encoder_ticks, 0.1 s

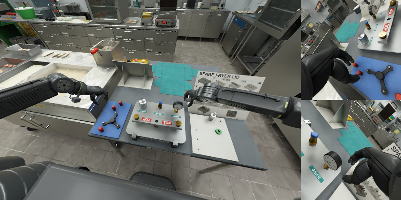R joints 90 46 -106 108 52 -53 63, 552 -138 963, 0 1 -100, 97 26 0, 37, tips 12 15 104, 19 64 105, 6 65 105, -9 34 50, -18 34 46. L joints 111 91 -119 117 93 -47 -11, 441 349 1004, -1 0 -100, -82 57 1, 35, tips 13 -15 104, 20 -63 106, 5 -63 105, -8 -34 55, -18 -33 50. Torso joints 767. Base. Camera 130 15 1434, 64 12 -76, 18 -98 0
3072,2573,843,3273,2636,1450,2762,37,12,15,104,19,64,105,6,65,105,-9,34,50,-18,34,46,3313,3078,688,3377,3106,1518,1921,35,13,-15,104,20,-63,106,5,-63,105,-8,-34,55,-18,-33,50,767,0,0,2048

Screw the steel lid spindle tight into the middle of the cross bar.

3085,2644,817,3247,2753,1571,2516,39,13,13,105,19,65,105,6,65,105,-9,34,53,-18,34,49,3313,3078,688,3378,3105,1519,1922,35,13,-15,104,20,-63,106,5,-63,105,-8,-34,56,-18,-33,50,767,0,0,2048
